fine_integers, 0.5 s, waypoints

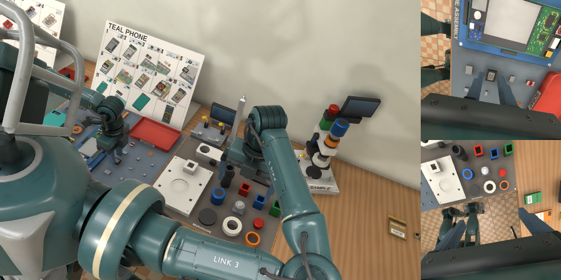R 309 -368 1053, 0 0 -100, 0 -100 0, 110. L 390 72 817, 0 0 -100, 100 0 0, 30. Base. Camera -194 -404 1675, 68 19 -71, 40 -91 14
30910,-36778,105269,-31415,-10,2,11000,39013,7234,81656,-22243,-22164,26,3045,0,0,0

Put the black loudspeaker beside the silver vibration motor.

30921,-36776,105247,-31416,-7,-3,11000,39082,7270,80583,-22249,-22186,10,3045,-6,8,0
